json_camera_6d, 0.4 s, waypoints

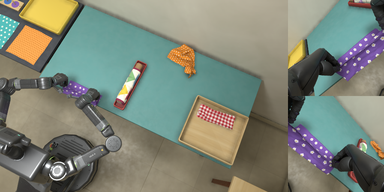R -353 14 1596, -4 39 92, 28 -88 38, 0, tips 15 39 126, 22 52 126, 4 48 127, -13 47 122, -27 49 109. L -545 -78 1620, -7 36 93, -54 77 -34, 0, tips 14 -40 125, 21 -51 126, 4 -49 127, -13 -47 121, -27 -48 109. Base. Camera 1626, 1 -28 -96
{"right": {"position": [-0.353, 0.014, 1.596], "rotation": [-0.958, -0.276, 0.074, 0.283, -0.880, 0.382], "gripper": 0.000, "thumb": [0.015, 0.039, 0.126], "index": [0.022, 0.052, 0.126], "middle": [0.004, 0.048, 0.127], "ring": [-0.013, 0.047, 0.122], "little": [-0.027, 0.049, 0.109]}, "left": {"position": [-0.545, -0.078, 1.620], "rotation": [0.837, 0.528, -0.140, -0.541, 0.767, -0.343], "gripper": 0.000, "thumb": [0.014, -0.040, 0.125], "index": [0.021, -0.051, 0.126], "middle": [0.004, -0.049, 0.127], "ring": [-0.013, -0.047, 0.121], "little": [-0.027, -0.048, 0.109]}, "base": [0.000, 0.000, 0.000]}

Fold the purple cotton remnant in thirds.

{"right": {"position": [-0.345, 0.003, 1.627], "rotation": [-0.958, -0.275, 0.073, 0.280, -0.861, 0.425], "gripper": 0.000, "thumb": [0.016, 0.056, 0.120], "index": [0.021, 0.043, 0.123], "middle": [0.005, 0.044, 0.124], "ring": [-0.013, 0.048, 0.122], "little": [-0.027, 0.049, 0.109]}, "left": {"position": [-0.537, -0.089, 1.651], "rotation": [0.837, 0.528, -0.140, -0.537, 0.747, -0.393], "gripper": 0.000, "thumb": [0.016, -0.056, 0.120], "index": [0.021, -0.043, 0.123], "middle": [0.005, -0.044, 0.124], "ring": [-0.013, -0.046, 0.121], "little": [-0.027, -0.048, 0.109]}, "base": [0.000, 0.000, 0.000]}
